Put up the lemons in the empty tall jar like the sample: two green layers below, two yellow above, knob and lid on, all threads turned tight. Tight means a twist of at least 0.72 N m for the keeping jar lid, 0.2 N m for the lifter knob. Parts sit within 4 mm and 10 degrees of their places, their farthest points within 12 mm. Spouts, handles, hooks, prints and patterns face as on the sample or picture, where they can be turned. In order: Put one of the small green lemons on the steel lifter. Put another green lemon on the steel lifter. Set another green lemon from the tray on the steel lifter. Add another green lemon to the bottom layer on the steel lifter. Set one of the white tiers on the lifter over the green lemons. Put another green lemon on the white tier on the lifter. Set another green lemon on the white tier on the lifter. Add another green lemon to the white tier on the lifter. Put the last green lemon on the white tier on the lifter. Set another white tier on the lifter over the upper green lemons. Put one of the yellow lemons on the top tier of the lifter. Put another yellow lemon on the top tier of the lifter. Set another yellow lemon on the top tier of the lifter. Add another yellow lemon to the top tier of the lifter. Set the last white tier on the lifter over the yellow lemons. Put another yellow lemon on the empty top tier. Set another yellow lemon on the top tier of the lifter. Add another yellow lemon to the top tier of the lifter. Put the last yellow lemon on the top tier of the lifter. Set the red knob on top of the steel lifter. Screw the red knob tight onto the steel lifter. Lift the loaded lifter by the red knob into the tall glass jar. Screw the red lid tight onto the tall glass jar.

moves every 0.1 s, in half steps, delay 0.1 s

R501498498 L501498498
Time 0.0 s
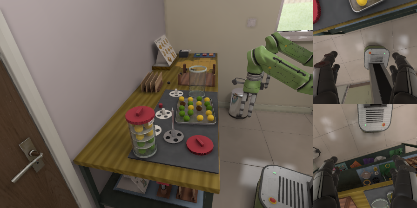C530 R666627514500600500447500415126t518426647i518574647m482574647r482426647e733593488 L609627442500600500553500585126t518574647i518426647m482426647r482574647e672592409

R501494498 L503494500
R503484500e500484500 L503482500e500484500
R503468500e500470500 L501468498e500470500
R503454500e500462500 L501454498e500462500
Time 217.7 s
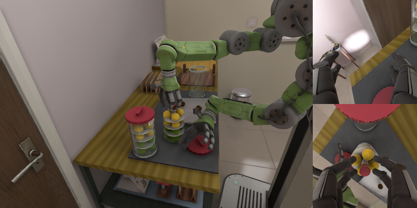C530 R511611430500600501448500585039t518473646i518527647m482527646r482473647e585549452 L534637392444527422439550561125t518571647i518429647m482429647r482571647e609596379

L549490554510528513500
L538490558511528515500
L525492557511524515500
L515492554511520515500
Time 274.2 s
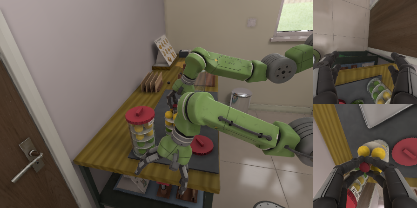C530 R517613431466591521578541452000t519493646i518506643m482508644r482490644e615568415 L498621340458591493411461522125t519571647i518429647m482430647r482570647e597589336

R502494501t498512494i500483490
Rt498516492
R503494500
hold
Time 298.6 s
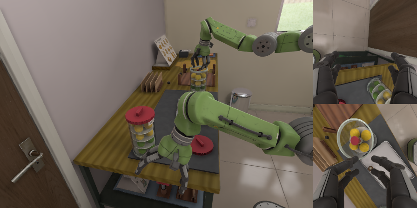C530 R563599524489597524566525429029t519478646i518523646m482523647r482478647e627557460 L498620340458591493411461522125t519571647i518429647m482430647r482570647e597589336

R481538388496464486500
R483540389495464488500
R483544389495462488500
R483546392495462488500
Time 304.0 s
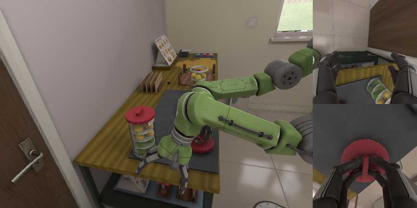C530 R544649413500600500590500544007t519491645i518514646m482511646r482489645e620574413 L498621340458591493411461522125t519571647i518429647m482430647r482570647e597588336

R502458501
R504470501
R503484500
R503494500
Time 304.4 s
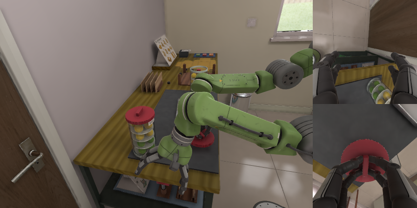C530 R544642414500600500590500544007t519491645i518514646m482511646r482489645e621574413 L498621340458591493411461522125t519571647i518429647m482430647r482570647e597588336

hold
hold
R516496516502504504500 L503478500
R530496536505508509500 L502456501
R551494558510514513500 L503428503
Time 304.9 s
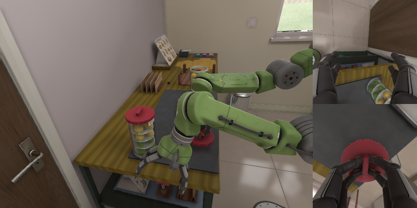C530 R544641415499600501590501543007t519491645i518514646m482511646r482489645e623575414 L497619340458591493411461522125t519571647i518429647m482430647r482570647e597587336

R565490575512518517500 L503408503
R576490584512520520500 L502400501
R576492590512520520500 L502404501
R575492591512520520500 L500426500
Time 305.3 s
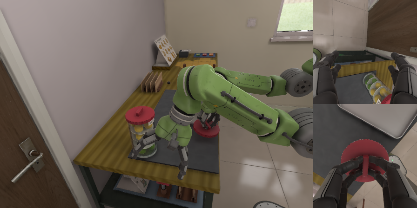C530 R557640430487599509594510532007t519491645i518514646m482511646r482489645e642587417 L497601340458591493411460522125t519571647i518429647m482430647r482570647e591581337

R575492591512520523500 L499452502
R572492586511520522500 L500476500
R567492576509518520500
R552494559507514516500 L503498500
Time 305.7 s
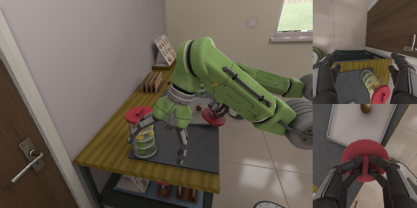C530 R572638450472594519595524519007t519491645i518514646m482511646r482489645e663594418 L497590341458591493411461522125t519571647i518429647m482430647r482570647e587575337

R535498539504508511500
R517498520503504505500
R505498507
hold
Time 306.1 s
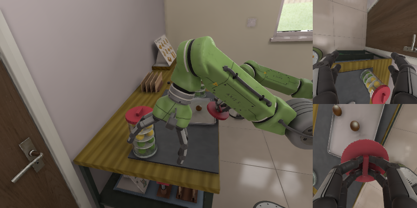C530 R580637459465590525594532513007t519491645i518514646m482511646r482489645e672596417 L497589340458591493411461522125t519571647i518429647m482430647r482570647e587575337

hold
R504500498
hold
L504496498
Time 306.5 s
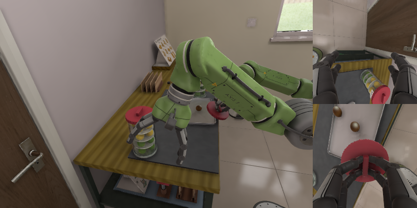C530 R580637459466590525594532513007t519491645i518514646m482511646r482489645e672596417 L497590340458591493411461522125t519571647i518429647m482430647r482570647e587575337

hold
L504498498
hold
hold
B501499499
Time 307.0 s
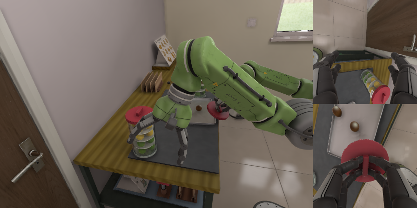C530 R580637459466590525594532513007t519491645i518514646m482511646r482489645e672596417 L497589340458591493411461522125t519571647i518429647m482430647r482570647e587575337

B507493490
B517482476
B525473464
B527472462
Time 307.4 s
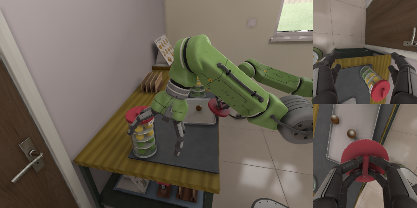C530 R584636468467590528594532509007t519491645i518514646m482511646r482489645e674596421 L495589353458591496412460526125t519571647i518429647m482430647r482570647e586575345

B522478470
B511488485
B508492489
B516487480
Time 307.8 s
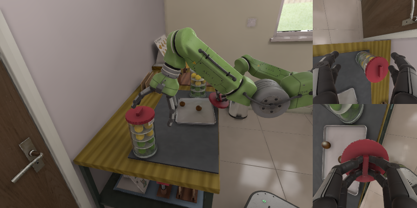C530 R591639491469591528595532501007t519491645i518514646m482511646r482489645e677596434 L494590384458591497414461534125t519571647i518429647m482430647r482570647e583575366

B526480468
B530476464
B526479469
B516487482
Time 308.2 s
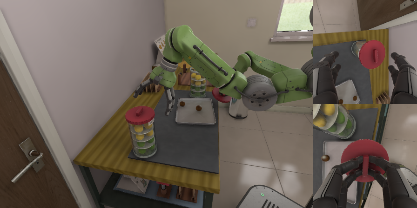C530 R600636507472590533594532493007t519491645i518514646m482511646r482489645e680596445 L493589408458591503418460540125t519571647i518429647m482430647r482570647e581575384

B510493489
B516490482
B527484469
Ri500455468m500455465r500542470 B532480463
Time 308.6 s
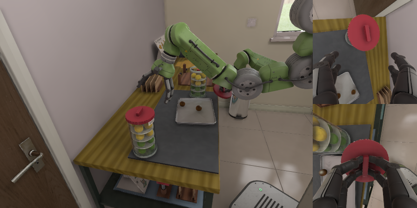C530 R606636519473590534594532488007t519491645i518514646m482511646r482489645e683596452 L494589426458590506420460545125t519571647i518429647m482430647r482570647e580575398

B530482466
B520488479
hold
L503494474503500500500
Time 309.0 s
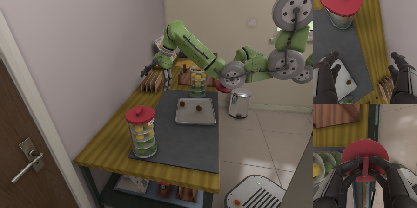C530 R614639541477591534593532479007t519491645i518514646m482511646r482489645e685596465 L494590460459591507424462553125t519571647i518429647m482430647r482570647e578575420

hold
hold
hold
hold
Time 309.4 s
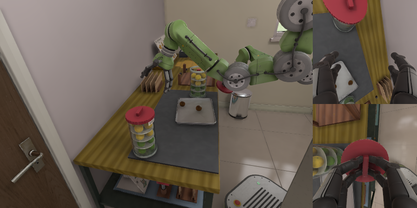C530 R614636534476590537593532481007t519491645i518514646m482511646r482489645e686596464 L495589450459591509424460551125t519571647i518429647m482430647r482570647e578575419

hold
hold
hold
L506494484
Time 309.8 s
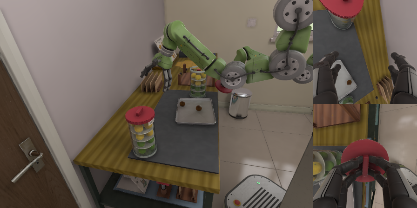C530 R614638538477591535593532480007t519491645i518514646m482511646r482489645e685596465 L494590456459591508424461552125t519571647i518429647m482430647r482570647e578575420

R505482497500496500500 L505496488
R505466512496488499500
R506446531493480499500
R506424546491470498500
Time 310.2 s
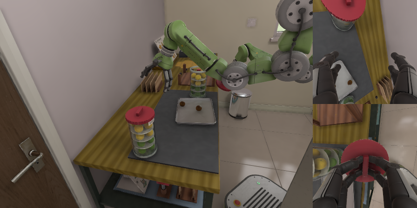C530 R615632538475591532594531485007t519491645i518514646m482511646r482489645e685596466 L495589453459591509424461552125t519571647i518429647m482430647r482570647e578575420

R499408554493460496500
R489400551497454495500
R474400544502448491500
R457406539507440488500
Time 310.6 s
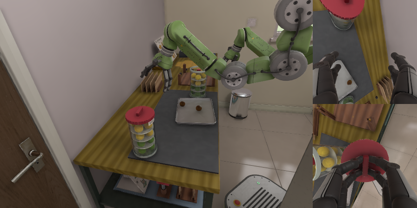C530 R613613550470593520595528513007t519491645i518514646m482511646r482489645e676588479 L494590455459591508424461552125t519571647i518429647m482430647r482570647e578575420

R438418531511436483500
R418430520515432479500
R408442507515432476500
R407458493510436475500
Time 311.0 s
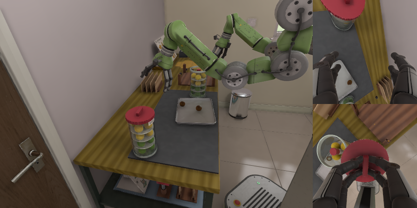C530 R597596555475596514579512559007t519491645i518514646m482511646r482489645e662572494 L495589454459591508424461552125t519571647i518429647m482430647r482570647e578575420

R414472481506444477500
R428482474502454478500
R438492472500462482500
R442498470496464483500
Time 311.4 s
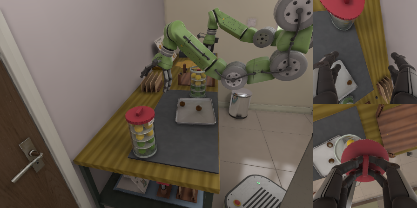C530 R579591552489599509551498586007t519491645i518514646m482511646r482489645e645555499 L494590454459591508424461552125t519571647i518429647m482430647r482570647e578575420

R449504468493466484500
R460512470490472487500
R477512478494482492500
R493504489497492497500
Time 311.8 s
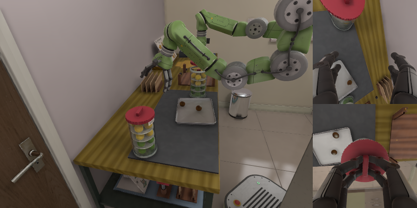C530 R568593545500600501530499596007t519491645i518514646m482511646r482489645e633543500 L494590454459591508424461552125t519571647i518429647m482430647r482570647e578575420

hold
hold
hold
hold
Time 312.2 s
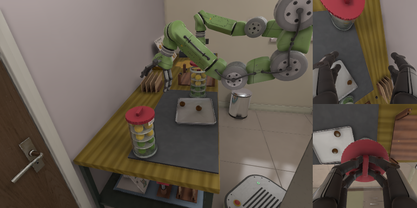C530 R568593544500600501528499596007t519491645i518514646m482511646r482489645e631542500 L495590454459591508424461552125t519571647i518429647m482430647r482570647e578575420

hold
Lt500505498i500495498m500495498r500505498
Lt500515492i500484493m500484493r500516493
Lt500525485i500474486m500474486r500526486
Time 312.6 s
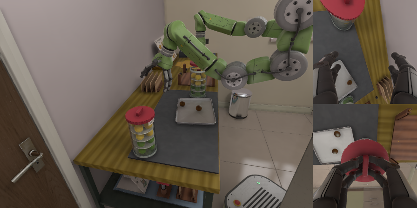C530 R568593544500600501528499596007t519491645i518514646m482511646r482489645e631542500 L494590454459591508424461552126t519573646i518427646m482428646r482573646e578575420

Lt500525483i500474484m500473484r500527484
Rt500529481i499455467r499542471 Lt500517487i500482487
hold
Li500496497
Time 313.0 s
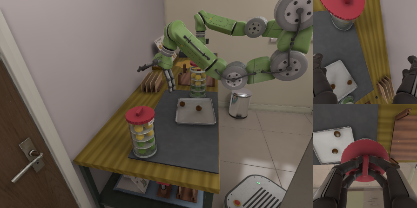C530 R568593544500600501528499596007t519491645i518514646m482511646r482488645e631542500 L494590454459591508424461552126t519600628i518401631m482400630r482601630e578575420

hold
L506496499t500497502i500504502m500503501r500497501
L520488507500506503500t500491507i500511507m500509505r500491505
L540476518501514508500t500488510i500513509m500513508r500488508
L565460531500522513500t500488509i500512508m500513508r500487508
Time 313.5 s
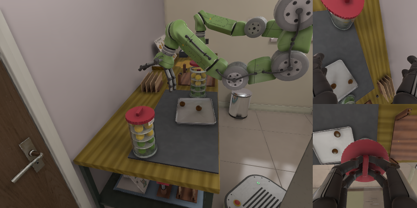C530 R568593544500600501528499596007t519491645i518514646m482511646r482488645e631542500 L497588455458590510426460554126t519596631i518406634m482404633r482596633e579575420

L586450540500528516500t500489509i500510507m500512508r500488508
L600452549500534518500t500489508m500511508r500493505
L604458556499538520500i500506504m500504503r500495504
L605466559498538522500t500497502i500505503m500505503r500495503
